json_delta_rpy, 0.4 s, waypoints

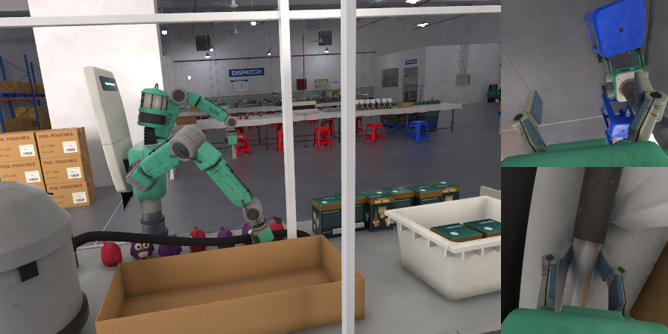R 511 -543 14, 34 6 -94, 18 -98 0, 32. L 480 316 255, 0 0 -100, 0 -100 0, 116. Base. Camera 247 -1736 646, 16 96 -22, 98 -18 -6

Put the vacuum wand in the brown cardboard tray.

{"right": {"position": {"x": 0.6, "y": -0.5, "z": 6.8}, "rotation": {"roll": -0.3, "pitch": -0.4, "yaw": 0.0}, "grip": 0.00}, "left": {"position": {"x": 1.1, "y": -0.9, "z": -0.2}, "rotation": {"roll": 0.1, "pitch": 0.0, "yaw": 0.0}}}
